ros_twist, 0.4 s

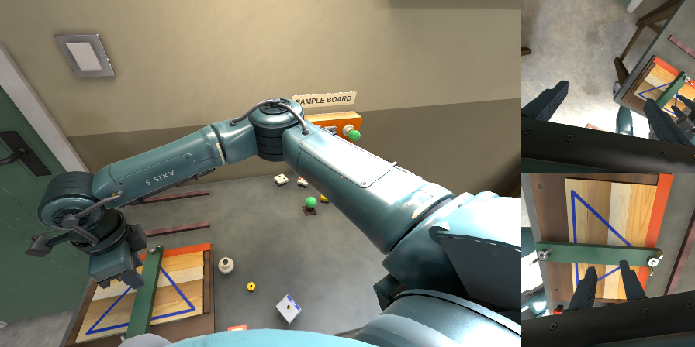R 388 87 100, 1 0 -100, 100 0 1, 34. L 458 349 288, 0 0 -100, 0 -100 0, 110. Base. Head -28 39. Camera 105 -41 506, 68 -37 -63, -48 -88 0

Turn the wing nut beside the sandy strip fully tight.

right_twist: {linear: {x: -0.113, y: 0.034, z: 0.000}, angular: {x: -0.02, y: 0.00, z: 1.79}}
right_gripper: {position: 0.034}
left_twist: {linear: {x: 0.000, y: 0.000, z: 0.000}, angular: {x: 0.00, y: 0.00, z: 0.00}}
left_gripper: {position: 0.110}
cmd_vel: {linear: {x: 0.000, y: 0.000}, angular: {z: 0.000}}
head: {pan: 0.00, tilt: 0.00}
